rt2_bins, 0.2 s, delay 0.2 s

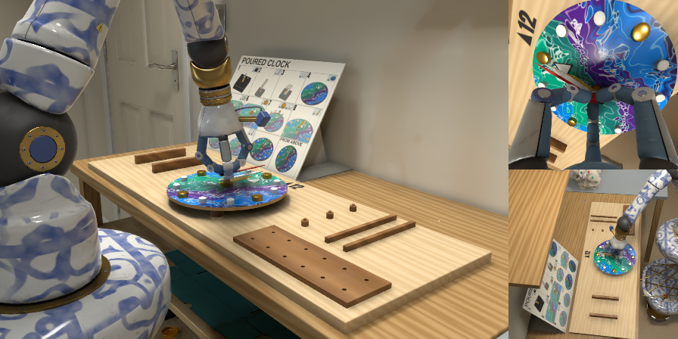R 467 211 68, 16 2 -99, -99 -3 -16, 9, tips 0 -12 131, 12 6 132, -10 6 131. Base. Camera -56 -595 355, 57 78 -28, 81 -59 -1

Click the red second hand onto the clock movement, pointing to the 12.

0 131 127 129 128 128 128 255 128 128 128 128 128 128 128 128 128 128 128 128
